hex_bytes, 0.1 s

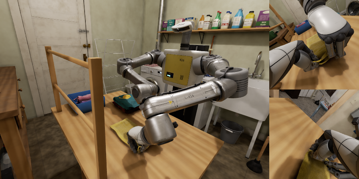R 109 429 499, -8 99 -7, 66 0 -75, 4, tips 16 38 135, 25 58 137, 7 58 138, -11 52 132. L 40 430 441, 6 99 16, 67 8 -74, 2, tips 16 -38 135, 25 -54 136, 7 -58 134, -12 -51 132. Base. Camera 1252, 1 34 94, 100 -4 0

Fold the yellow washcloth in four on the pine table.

7FB7EC7C3800800800FFF80080080080080080080080080080080080080A7EB7CA800800800FFF8008008008008008007FD80C7F6800800800800800800
